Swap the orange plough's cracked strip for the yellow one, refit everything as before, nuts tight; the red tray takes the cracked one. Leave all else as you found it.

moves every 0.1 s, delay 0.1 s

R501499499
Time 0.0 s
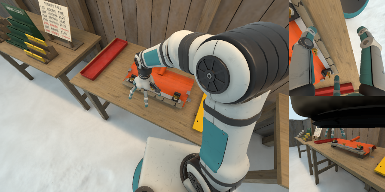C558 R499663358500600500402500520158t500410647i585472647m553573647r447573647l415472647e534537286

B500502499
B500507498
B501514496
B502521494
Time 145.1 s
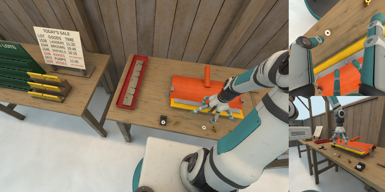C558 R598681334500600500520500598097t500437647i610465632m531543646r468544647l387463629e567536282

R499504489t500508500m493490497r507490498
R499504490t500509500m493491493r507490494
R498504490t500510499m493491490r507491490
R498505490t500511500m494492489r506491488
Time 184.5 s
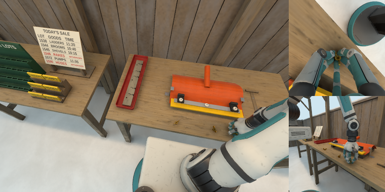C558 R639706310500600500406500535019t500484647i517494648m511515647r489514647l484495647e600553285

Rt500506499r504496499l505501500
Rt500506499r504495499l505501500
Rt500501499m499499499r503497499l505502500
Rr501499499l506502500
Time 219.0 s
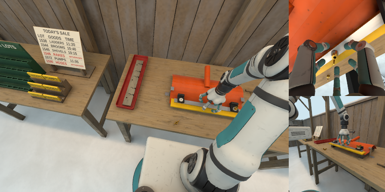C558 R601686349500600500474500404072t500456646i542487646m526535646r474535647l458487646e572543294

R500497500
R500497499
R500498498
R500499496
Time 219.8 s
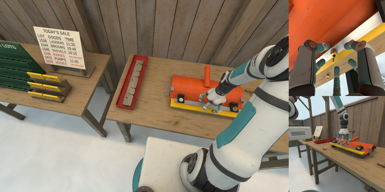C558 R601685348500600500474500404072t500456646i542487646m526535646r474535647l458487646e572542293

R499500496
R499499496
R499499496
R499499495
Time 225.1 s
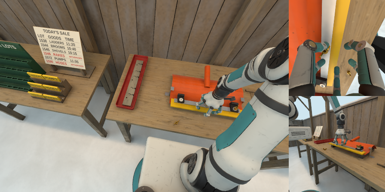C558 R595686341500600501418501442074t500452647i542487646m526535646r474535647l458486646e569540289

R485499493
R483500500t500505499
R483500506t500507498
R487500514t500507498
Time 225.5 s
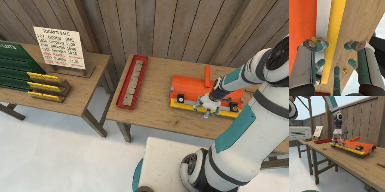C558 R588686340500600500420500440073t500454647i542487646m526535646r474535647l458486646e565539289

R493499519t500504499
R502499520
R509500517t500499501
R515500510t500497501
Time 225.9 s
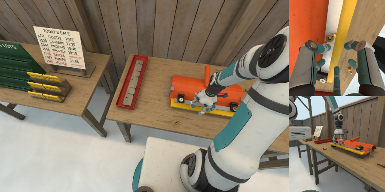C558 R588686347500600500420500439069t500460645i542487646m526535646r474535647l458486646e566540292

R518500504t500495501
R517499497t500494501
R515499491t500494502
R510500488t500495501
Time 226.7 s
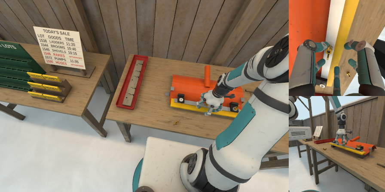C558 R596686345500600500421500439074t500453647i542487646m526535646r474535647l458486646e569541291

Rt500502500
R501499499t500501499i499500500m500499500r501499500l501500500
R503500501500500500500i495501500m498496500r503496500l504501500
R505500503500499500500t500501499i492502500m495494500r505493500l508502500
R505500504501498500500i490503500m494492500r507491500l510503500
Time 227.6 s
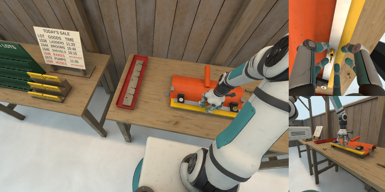C558 R599686347500600500422500437056t500454646i529491647m518525646r482524647l470490646e571542293

R504501503500498500500t500502500i498500500m499499500r502498500l501500500
R503502502t500503500l502501501
R502501501t500503501i499500502r501499502l501500502
R501500500i497501501m498498501r502497501l503501501
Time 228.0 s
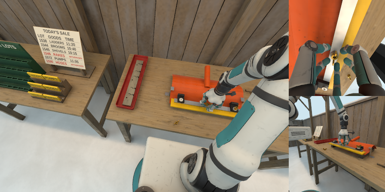C558 R601687349500600500423500436048t500459646i526491646m517523646r485521646l473491646e572543295

Rt500504500i496502500m498497500r503496500l504501500
Rt500505500i495502500r503495500l505501500
Rt500505500i495502500m497496500r504495500l505502500
Rt500505500i495501500r503495500l505502500
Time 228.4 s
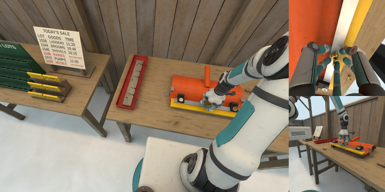C558 R601687349500600500423500436040t500464647i523493647m515521646r487518647l477492647e572543295

Rt500505500i495502500m498497501r504495500l505502500
Rt500505500i495502500m497496500r504495499l505502500
Rt500505500i495502500m497496500r504495499l501500500
Rt500505500i494502500m497495500r504494499l500500499
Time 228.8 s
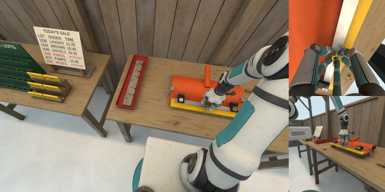C558 R601687349500600500423500436029t500470647i517495647m513518647r491513647l481494647e572543295

Rt500505500i494502500m497496500
Rt500505500i494502500m497495500r500498500
Rt500505500m496495500r500499499
Rt500505500i499500499m496495500
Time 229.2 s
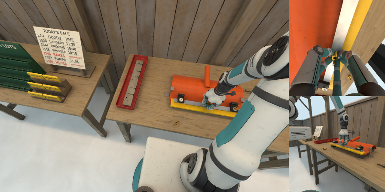C558 R601687349500600500423500436019t500476647i512496648m509513647r493510648l480494647e572543295

Rt500505500m496495499
Rt500505500m496494500
Rt500501500m495493501
Rt500503498i494502497m495493498r503494497l505501498
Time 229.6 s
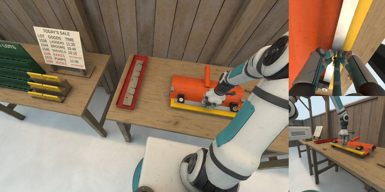C558 R601687349500600500423500436013t500481647i512496648m506509648r492511648l480494647e572543295

Rt500507496i488504493m493490491r507489493l510503495
Rt500512494i483506490m490486486r510485490l515505492
R500499500501503500500t500512494i483506490r510486490l515505492
R500499500501521500500
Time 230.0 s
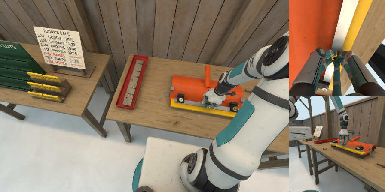C558 R601687349500600500423500436011t500482647i511496647m505507648r493510647l481494646e572543295

R499499500500540500500l513503493
R498498500500548500500r509486490
R499498501500550500500
R499499501500551500500
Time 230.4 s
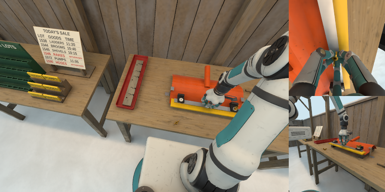C558 R600687349500600500402500480010t500482646i511496647m506508648r493510647l482495646e572543295

R500499501500550500500
R500498501501551500500
R501498502501552500500
R501499501500548500500
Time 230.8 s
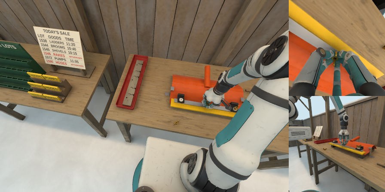C558 R600687350500600500416500554010t500482646i511496647m506508648r494510647l482495646e572544295

R501498501500543500500
R502498501500540500500
R502498501500539500500i483506489r508485490l513501494
R502498500500539500500
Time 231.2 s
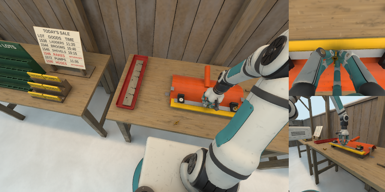C558 R600687351500600500468500595010t500482647i511496647m507507648r495510646l483496646e572544296

R502499500500539500500i482507488r508486490l512501494
R502499500501540500500
R502498499501540500500
R502498499500539500500l511500495
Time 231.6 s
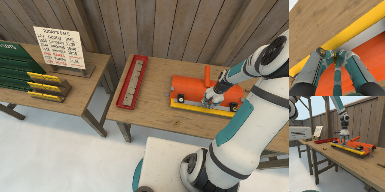C558 R601688352500600500527500596011t500481647i512496648m507507648r497511646l483495646e572544296

R502499500500539500500
R501499500500528500500r504485492l509499496
R500498500500513500500
R500499500
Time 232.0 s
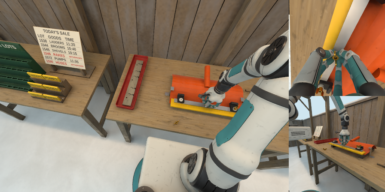C558 R601688352500600499570501571012t500481647i512495648m509506648r499511645l484496645e573544296

Rt501512494i480509487r502486492l508498496
Rt501511494i482508488m488489489r504489493
R499499500501492500500t500505498i492504496m494495496r501494498l503499499
R499498500501480500500t500499500i500500501m500500501r500500501l500501500
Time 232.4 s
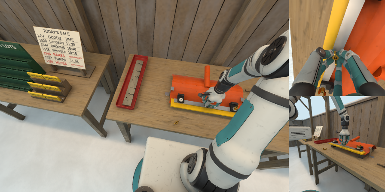C558 R601688352500600499572501569012t500481647i513495648m509506648r499511645l484495645e573545296

R499498500501475500500i501500500m501500500r500501500l499500500
R499497499501477499500m501500499r501501499
R499495498500485499500t500499500i500500499m500500499r501501499l500501499
R499494498500494500500t500498499i501500499m501502499r500502499l499500499
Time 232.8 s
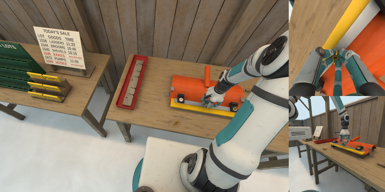C558 R601687352500600500546500589015t500479648i514494649m510507648r497512646l482494646e572544296

R500495499t500495500i505499499m502505500r496505500l495498500
Rt500494499i509498498m504509499r491508500l492497500
Rt500496500m504511499r490506501l493497501
Rt500499500r492504501l497498501
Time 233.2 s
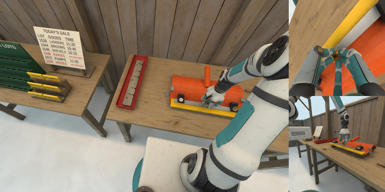C558 R601685352500600500541500591023t500475647i518494647m512511648r495516646l478494646e572543295

Rt500502500
R500496499i501500500r498501500l502500500
R500491499m500501500
R496485497500499500500r499500500
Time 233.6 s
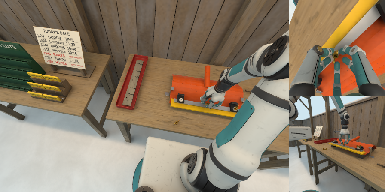C558 R601685352500600500541500591033t500475647i524492646m515519647r487520647l475492647e571543294

R491482494500498500500t500501500m499500500r500499500
R480487488500496500500i499500500m499499500
R467495483500493500500t500505498i494502498m496495498r503495498l505502498
R459504479500492500500t500501500i498501500m499499500r500499500l501501500
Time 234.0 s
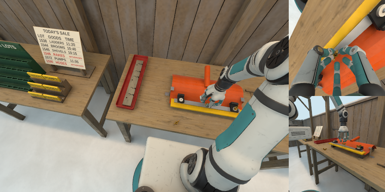C558 R596679349500600500538500592032t500476647i524492646m514520647r486520647l477492646e567539289

R456511478500491500500i500500501r499500500
R455516477500491501500i501500501r499501501l499500501
R455518477500491501500
R456519477500491501500
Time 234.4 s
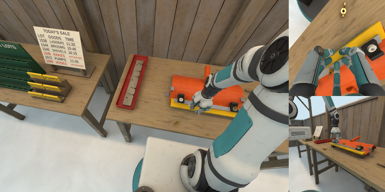C558 R577683340501600500526500597029t500477646i522493647m513518646r487518646l478493646e560536285

R457520477500491500500
R461521479500492500500
R466522482500493501500
R477518487500495501500
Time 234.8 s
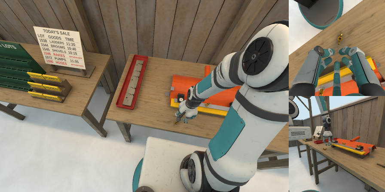C558 R558692331501600500513500599030t500477647i522493647m513518647r487518647l478493646e554537289

R488512492
R495506496
R499502498500500501500
hold
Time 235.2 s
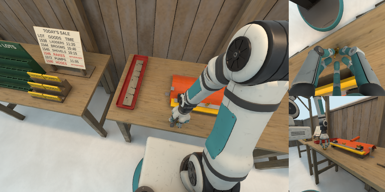C558 R551698327501600500508500600030t500477647i522493647m513518647r487518647l478493646e551539294

hold
hold
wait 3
R502499499
hold
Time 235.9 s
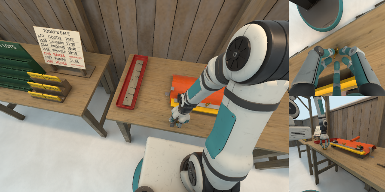C558 R551699327500600500508500600030t500477647i522493647m513518647r487518647l478493646e551540294

hold
R501504500
R501509500
R500513499
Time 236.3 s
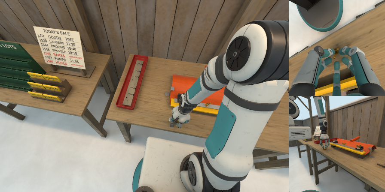C558 R551699328500600500508500600030t500477647i522493647m513518647r487518647l478493646e551540295

R500515499
R501512499
R501507499
hold
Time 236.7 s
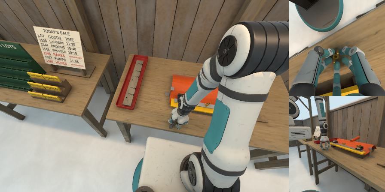C558 R551706327500600500508500600030t500477647i522493647m513518647r487518647l478493646e551545302

hold
Rt500502500i498500500m499499500r501499500l501500500
Rt500505500i495501500m497496500r503496500l504501500
Rt500505500
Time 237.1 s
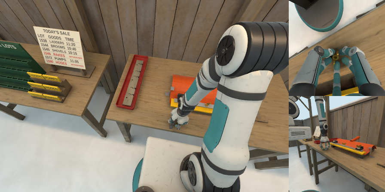C558 R551706327500600500508500600027t500479647i520493647m513517647r487517647l479493646e551545302

Rt500505500i495502500m497496500r503496500l504501500
Rt500501500i495502500m497496500r503495500l505501500
Ri494502500m497496500r503495500l505501500
R501500499i494502500m497496500r504495500l500500499
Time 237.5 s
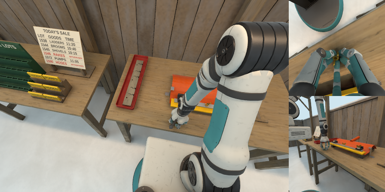C558 R551706327500600500508500600019t500482647i517495647m510513647r490514647l482494647e551545302

Ri493502499m497495499r504494499l499500499
Ri493502499m497495500r504494499
Ri496500499m497495500r502497499
Ri498500499m497495500r501498499
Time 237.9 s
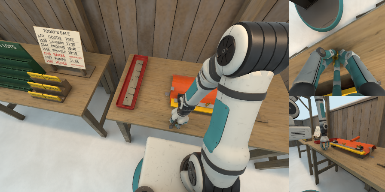C558 R551706328500600500508500600014t500481647i512496648m507509647r492511648l481493647e551545302

Rt500502499i495501498m496495501r503496498
Rt500507497i489504494m494492494r507490494l508503496
Rt500512494i482506489m491488489r511485489l515505492
Rt500515492i479508486m489485485r514482486l519506489
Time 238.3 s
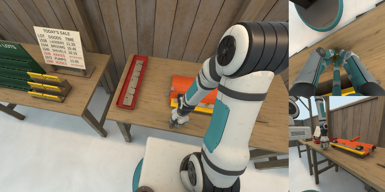C558 R551706328500600500508500600011t500481647i511495648m505507649r492509648l481494647e551544302

Rm489485486
Rl518504490
hold
Rm489486488
R501499499
R501495499
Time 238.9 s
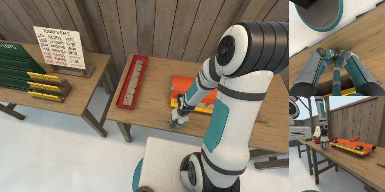C558 R551706328500600500508500600010t500482647i510495647m505507646r493509648l482495646e551545302

R501488499500499500500
R501479500500496500500
R501472503500491500500l518502490
R503471510500479500500
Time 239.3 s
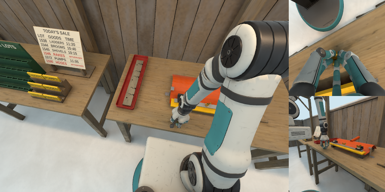C558 R551701328500600500505500600010t500482647i510495647m505507646r493509648l482495646e551541297

R505473516500467500500
R507476521500458500500
R507478524500452500500
R507480525500450500500
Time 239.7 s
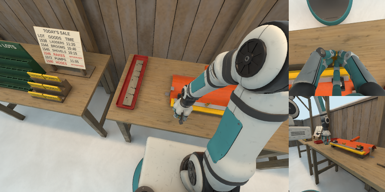C558 R553689335500600500460500592009t500482647i510495647m505507646r493509648l482495646e551536287

R507481525500449500500
R508484525500449500500
R508489524500450500500
R507494523500451500500
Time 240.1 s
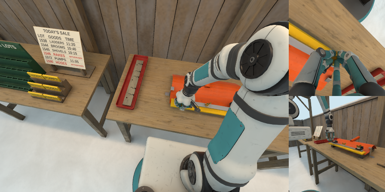C558 R556681346500600500408500538009t500482647i510495647m505507646r493509648l482495646e552536286

R507498523500452500500
R506499518501461499500i481509486l519501490
R504499511501474500500
R502499505500486500500
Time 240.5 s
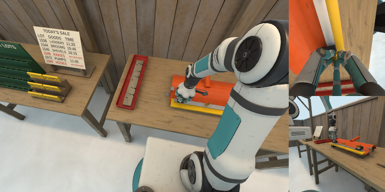C558 R559680356500600500406500467009t500482647i510496647m505507646r493509648l482494646e553539292

R501499502500495500500
R501499500501499500500
hold
R501500498500500500500
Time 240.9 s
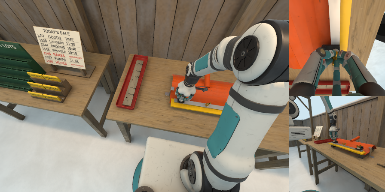C558 R559680358500600500409500459009t500482647i510496647m505507646r493509648l482494646e553539292

hold
R500499499i481508488
hold
hold
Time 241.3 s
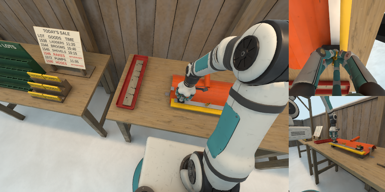C558 R559680358500600500409500459009t500482647i510496647m505507646r493509648l482494646e553539293

R500499498
hold
hold
R501500499
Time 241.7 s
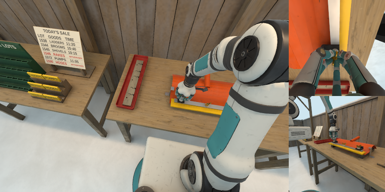C558 R559680357500600500409500459010t500482647i510496647m505507646r493509648l482494646e553539292

R501501499
R501503498
R501505498
R501504498
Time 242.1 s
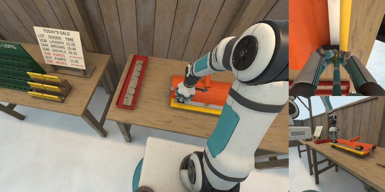C558 R559681357500600500409500459010t500482647i510496647m505507646r493509648l482494646e553539293

R501503499500501500500
R501502499500507500500i480507487r513483487l519502490
R500501499500517500500
R500500500501531500500
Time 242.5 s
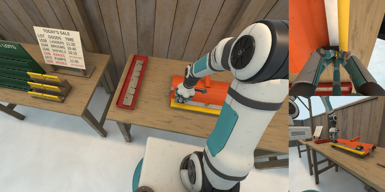C558 R559683357500600500404500471010t500482647i510495647m505507646r493509648l482494646e554540294

R499500500501544500500
R499500501500549500500
R500500501500550500500
R501500501500551500500
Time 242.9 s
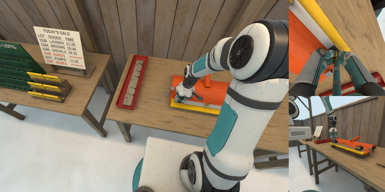C558 R558683358500600500405500531009t500482647i510495647m505507646r493509648l482494646e553540295

R501500501500552501500
R502500501500553501500
R502500501500553500500
R502500501500552500500
